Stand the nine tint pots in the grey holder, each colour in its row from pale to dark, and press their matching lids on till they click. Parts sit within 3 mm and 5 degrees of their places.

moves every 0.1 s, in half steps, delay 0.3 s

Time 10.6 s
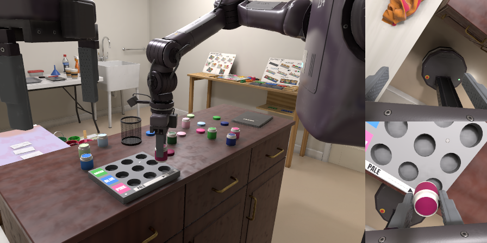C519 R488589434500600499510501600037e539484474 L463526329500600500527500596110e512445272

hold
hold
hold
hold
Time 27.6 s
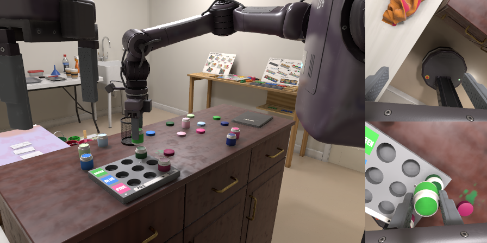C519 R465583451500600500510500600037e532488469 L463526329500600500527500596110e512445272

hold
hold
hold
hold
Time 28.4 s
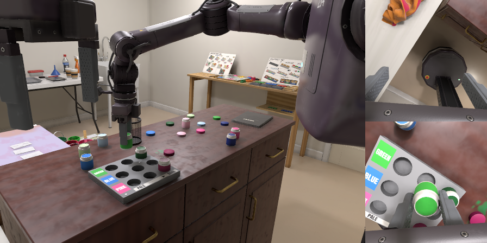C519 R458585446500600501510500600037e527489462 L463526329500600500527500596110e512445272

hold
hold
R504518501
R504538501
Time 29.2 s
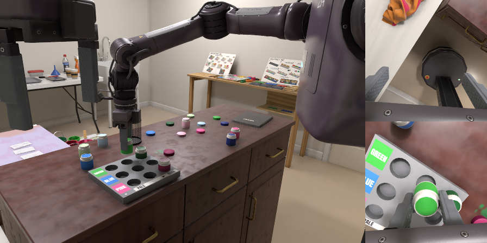C519 R459591446500600501510500600037e526492462 L463526329500600500527500596110e512445272

R504516501
R504514499
R504514499
R504512501
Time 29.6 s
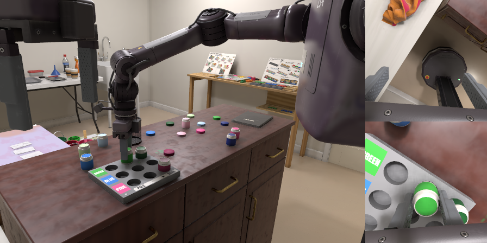C519 R458598446500600501510499600037e525496460 L463526329500600500527500596110e512445272

R502504500
hold
hold
hold
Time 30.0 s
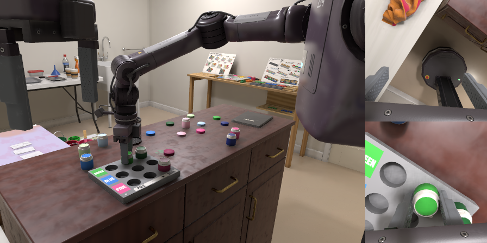C519 R459601446500600501510499600037e525498460 L463526329500600500527500596110e512445272

hold
hold
hold
R504496501
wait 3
R504500501500500500510
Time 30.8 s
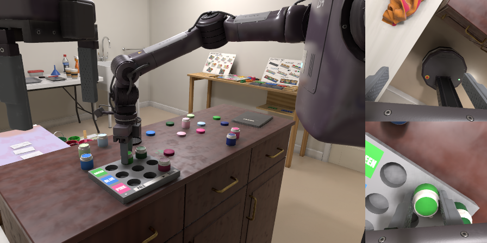C519 R459601446500600501510499600037e525498460 L463526329500600500527500596110e512445272

hold
hold
hold
hold
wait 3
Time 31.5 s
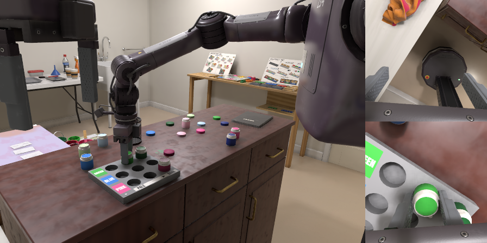C519 R459601446500600501510499600037e525498460 L463526329500600500527500596110e512445272

hold
hold
R502466500
R506434501500500500513
R523430509e518460524
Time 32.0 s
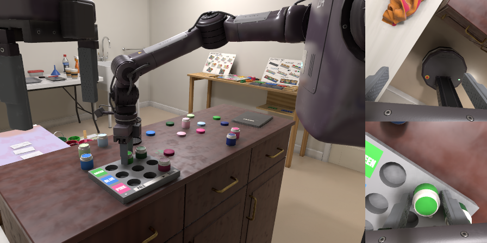C519 R459601446500600501510499600047e525498460 L463526329500600500527500596110e512445272

R543446521e531462539
R568468536498500500500
R588490547
R597502553
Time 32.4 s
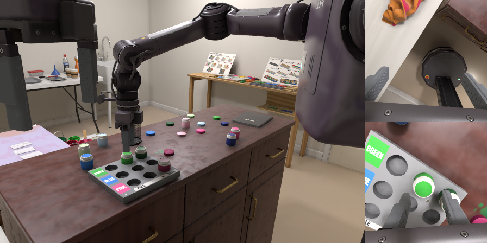C519 R461589447499600501510499600047e528492464 L463526329500600500527500596110e512445272

R597502553
R598500551
R598500549e584496540
R600502549
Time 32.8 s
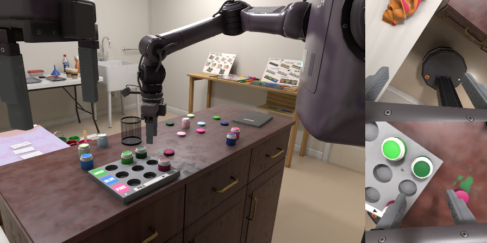C519 R480587458499600500510500600060e543489478 L463526330500600500527500596110e512445272

R598500551
R597500553
R600500551
R598502551
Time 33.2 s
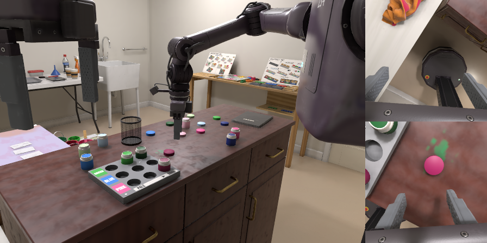C519 R502587469499600500510500600060e565488489 L463526329500600500527500596110e512444272

R598500551
R598500551
R598500549
R595502546
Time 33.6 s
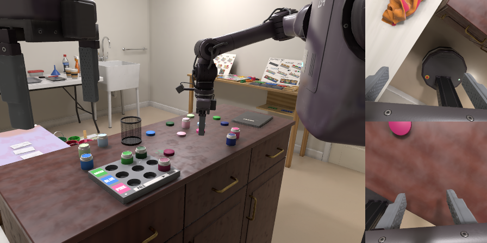C519 R521588480499600500510500600060e589492492 L463526330500600500527500596110e511444272

R587502544
R570510535e551502478
R550518525e527494487
R524514511
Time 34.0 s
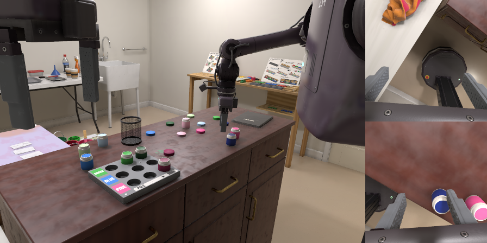C519 R545588492499600499510501600060e613497487 L463525330500600500527500596110e511444272

R507504504
hold
hold
hold
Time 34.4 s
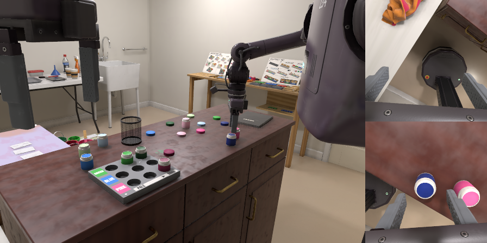C519 R554591497500600499510501600060e622497483 L463526330500600500527500596110e511445273

hold
R499498496
R499498494
hold
hold
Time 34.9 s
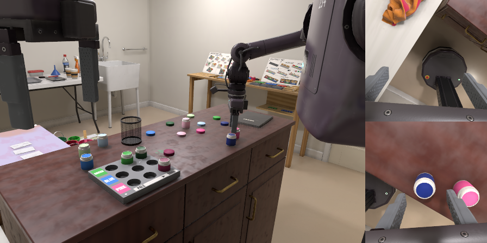C519 R554591497500600500510501600060e622497483 L463526330500600500527500596110e511445273

hold
R500520498
R498540498
R498542498
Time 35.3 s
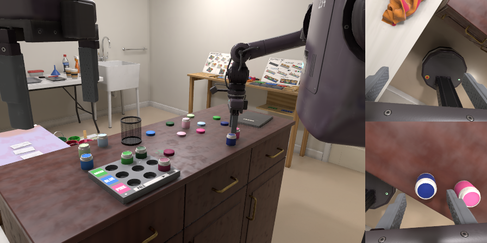C519 R554591497500600500510500600060e622497483 L463526330500600500527500596110e511445273

R500536498
R501524496
R503512496500500500460
R503504496500500500460
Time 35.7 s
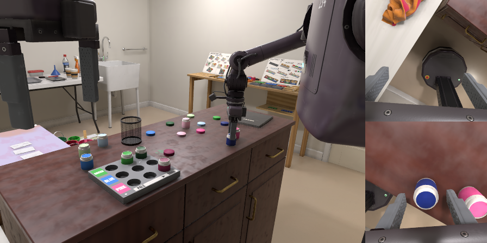C519 R553599497500600499510501600060e618496485 L463526330500600500527500596110e511445273

R503500496500500500460
R500498498
R500498498500500500460
R500500498500500500490
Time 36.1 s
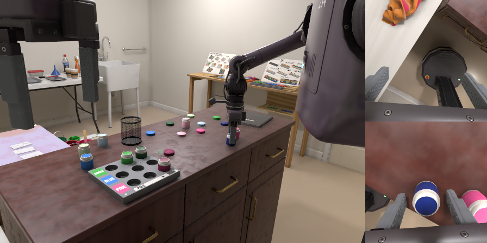C519 R553602497500600499510501600053e617496486 L463526330500600500527500596110e511445273

R500498498500500500490
R502498498500500500490
hold
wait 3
R495470493
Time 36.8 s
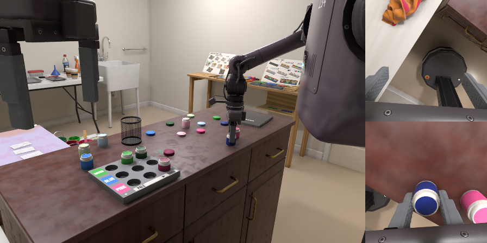C519 R553602497500600499510501600037e616496486 L463526330500600500527500596110e511445273

R486444487
R463446472
R438464453
R420478443
R410484439
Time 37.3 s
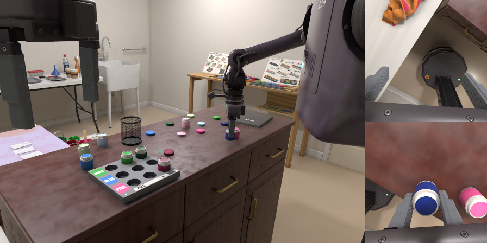C519 R551595495500600499510501599037e618496485 L463525330500600500527500596110e511445273

R409484436
R413484435502500502500e399486514 Le498500500
R413484435
R413482435
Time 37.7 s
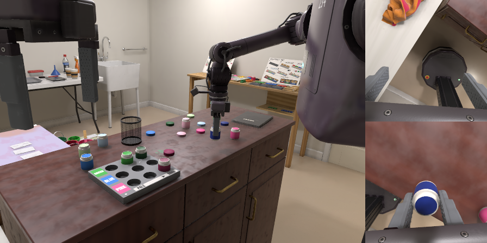C519 R532590483501600499510501600037e603495490 L463526330500600500527500596110e511445273

R414484433
R411484437
R411484437
R413484437e393488462
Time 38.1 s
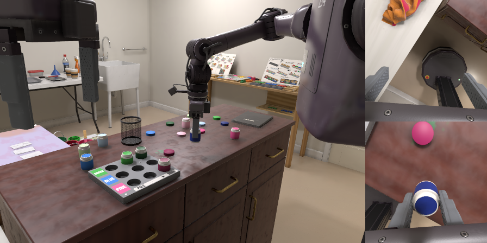C519 R512587469500600500510500600037e580492492 L463526330500600500527500596110e511445272

R417484438e399484455
R422488443e406480448
R438500455e424488452
R456508466
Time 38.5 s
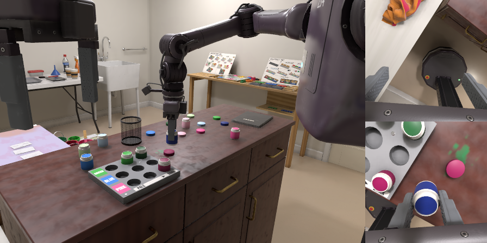C519 R492584455500600500510500600037e557490486 L463526330500600500527500596110e511445272

R479508483
hold
hold
R502498500
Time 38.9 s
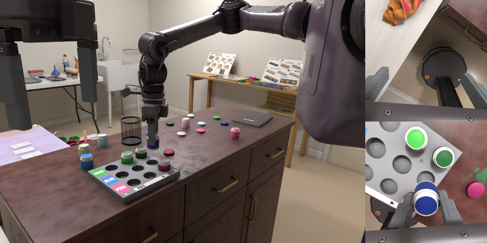C519 R479585446500600500510500600037e542488477 L463526329500600500527500596110e512445272

hold
R502502498
R502520500
R504536503
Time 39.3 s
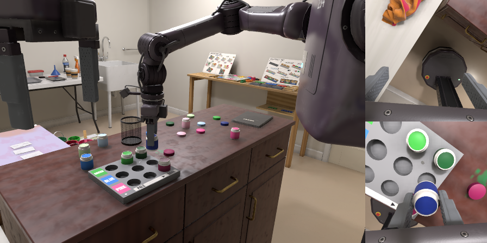C519 R479585446500600500510500600037e541488477 L463525330500600500527500596110e512445272

R504544503
R502544500
R502532500
R502522500
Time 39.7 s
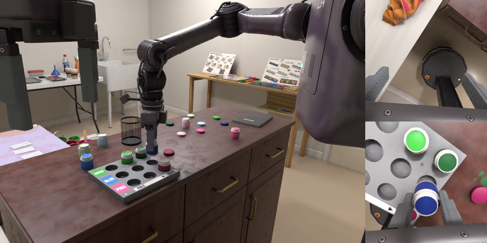C519 R479591446500600500510500600037e540490476 L463526329500600500527500596110e512445272

R502518498
R502514498
R502512500
R502512500
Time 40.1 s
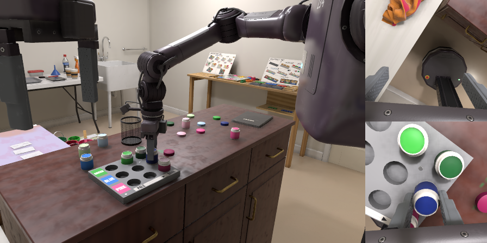C519 R479598446500600500510500600037e539494475 L463526329500600500527500596110e512445272

hold
hold
hold
hold
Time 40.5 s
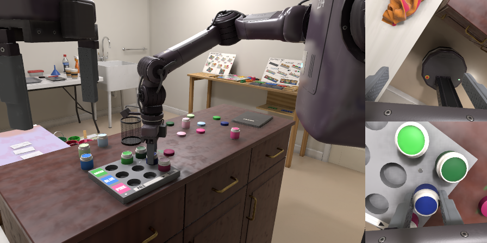C519 R479601446500600500510500600037e538496475 L463526329500600500527500596110e512445272

R502500500500500500510
hold
hold
hold
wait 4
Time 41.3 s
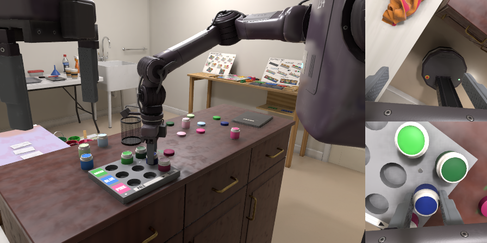C519 R479601446500600500510500600043e538496475 L463526329500600500527500596110e512445272

hold
hold
R504498501
hold
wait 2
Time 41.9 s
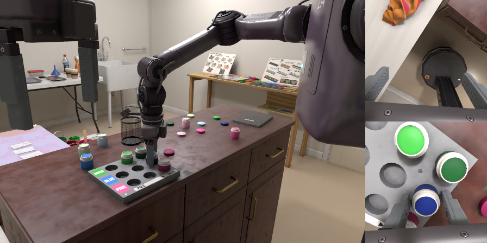C519 R479601446500600500510500600047e538496475 L463526329500600500527500596110e512445272

R502466498e498480500
R504436501502500500513
R518432512
R538446526
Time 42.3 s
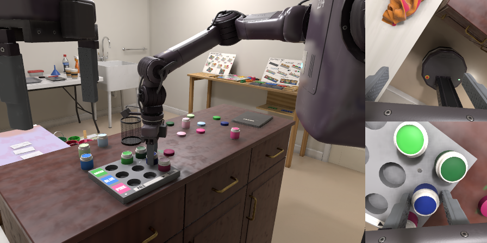C519 R479601446500600500510500600047e538496475 L463526329500600500527500596110e512445272

R556466546
R575490562
R584500570
R586500571e589498535
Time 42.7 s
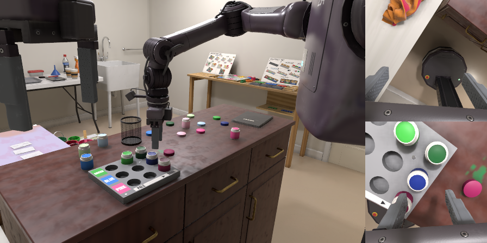C519 R484587450499600501510499600060e544489479 L463526329500600500527500596110e511444272

R586500569e589498526
R584500568
R584500568
R586500569
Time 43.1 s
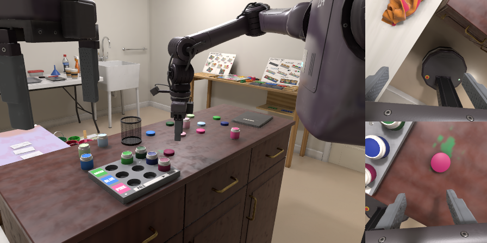C519 R503587466499600501510499600060e564489489 L463526330500600500527500596110e511445272

R586500571
R584500568
R584500568
R584500568
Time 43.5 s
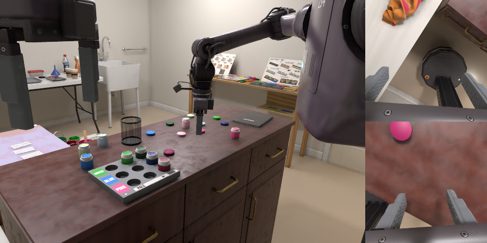C519 R521587482499600501510500600060e587491492 L463526330500600500527500596110e511445272

R586500567
R584498566
R581498565e547500481
R575502562e538492483
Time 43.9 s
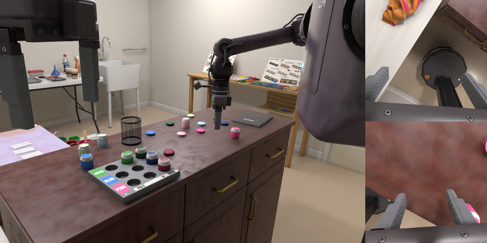C519 R540588498499600500510500600060e608496489 L463526330500600500527500596110e511445272

R559512549e523496488
R542518533
R522512515
R510504502
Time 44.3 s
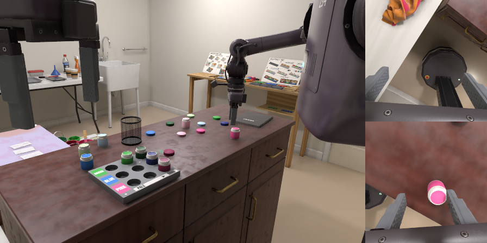C519 R555588511499600500510500600060e620497484 L463526330500600500527500596110e511445272

R502498498
hold
hold
hold
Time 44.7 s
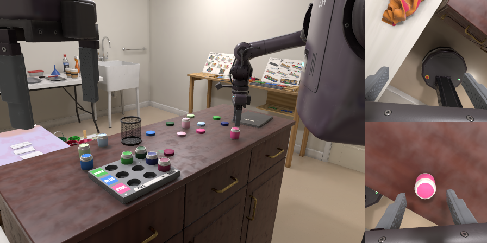C519 R561591516500600500510500600060e623497483 L463526330500600500527500596110e511445272

R501498496
R499498496
hold
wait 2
R503520496
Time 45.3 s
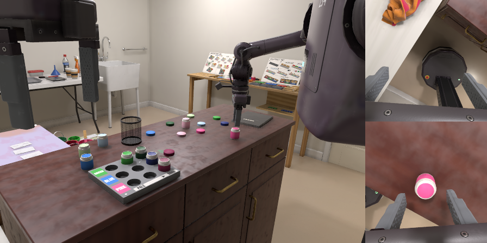C519 R561591515500600501510499600060e622497483 L463526330500600500527500596110e511445272

R503542496
R500544498
R500536498
R502524498
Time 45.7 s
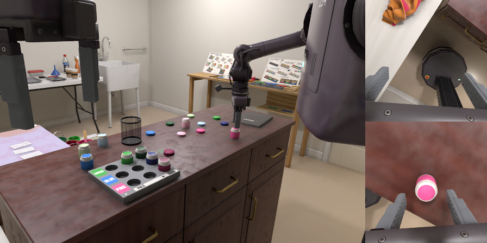C519 R561594515500600500510500600060e622496483 L463526330500600500527500596110e511445272

R502512498500500500460
R501504496500500500460
R501502496500500500460
hold
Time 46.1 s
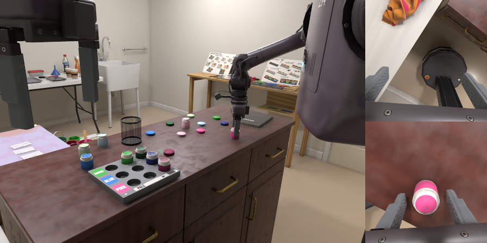C519 R561602515500600500510500600060e619496485 L463526330500600500527500596110e511445272

R500498498500500500460
R500498498500500500490
R502498498502500500490
R502498498502500500490
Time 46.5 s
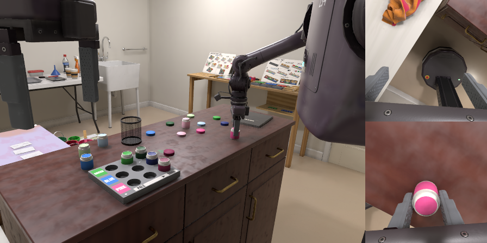C519 R561603515500600500510500600037e618496485 L463526330500600500527500596110e511445272

hold
hold
hold
hold
R497470493
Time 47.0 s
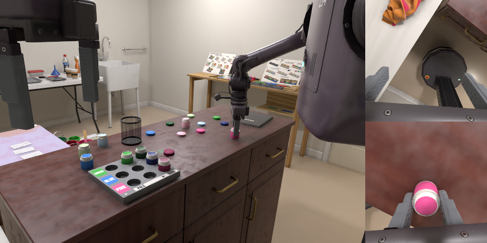C519 R561602515500600501510499600037e618496485 L463526330500600500527500596110e511445272

R491444486
R474448466
R454466444e484506507
R439480430
R430486422498500500500
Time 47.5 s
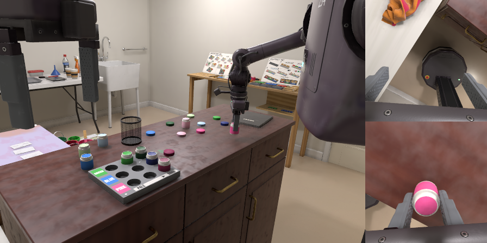C519 R559595513500600501510499599037e620496484 L463526330500600500527500596110e511445272

R429488420
R431488419
R433488419
R433488419
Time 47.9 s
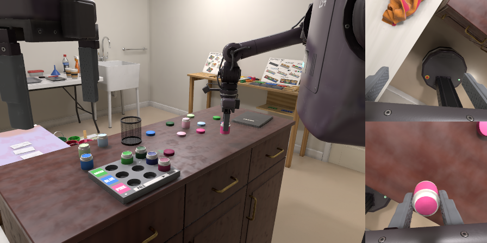C519 R545591498500600501510499600037e614496487 L463526330500600500527500596110e511445272

R431488420
R431488420e406490511
R431488419e403488503
R431488419e401488496
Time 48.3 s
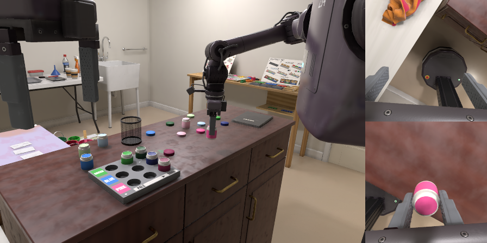C519 R529589480500600501510499600037e599494491 L463525330500600500527500596110e511445272

R431488420e397488487
R431486420e398488481
R431486420
R431488420
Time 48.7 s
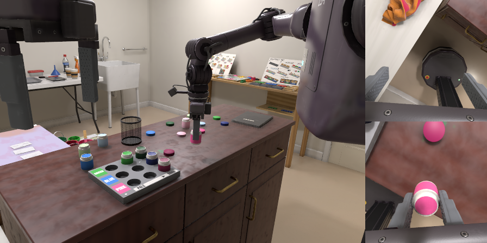C519 R513587463500600501510499600037e578492492 L463526330500600500527500596110e511444272

R432490421
R432488421498500502500e408486449
R436488424e416474444
R439490430
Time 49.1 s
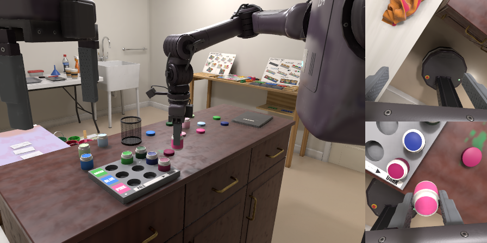C519 R497585445500600501510499599037e556491486 L463526329500600500527500596110e511444272

R452502443
R468512459
R484510480
hold
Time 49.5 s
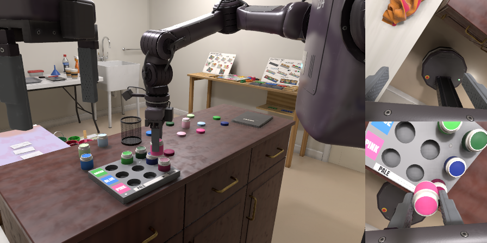C519 R484583431500600500510500599037e538487474 L463526329500600500527500596110e512445272

hold
R504498501
hold
hold
